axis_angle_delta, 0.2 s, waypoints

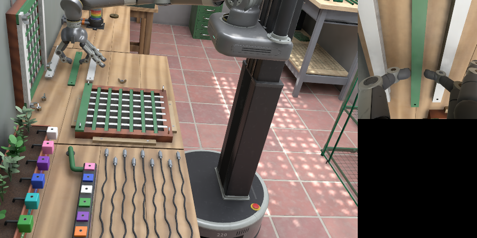R 716 -176 808, -3 0 -100, -100 -1 3, 30, tips 0 -28 158, 30 124 158, 0 25 160, -30 122 160. Base. Camera 512 1468 1600, -16 -83 -54, -99 10 13

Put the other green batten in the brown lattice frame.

position: 0.0 -0.1 -1.1; gripper: 3.0; thumb: 0.0 0.0 0.0; index: 0.0 0.1 -0.1; middle: 0.0 -0.1 0.0; ring: 0.0 0.3 -0.3
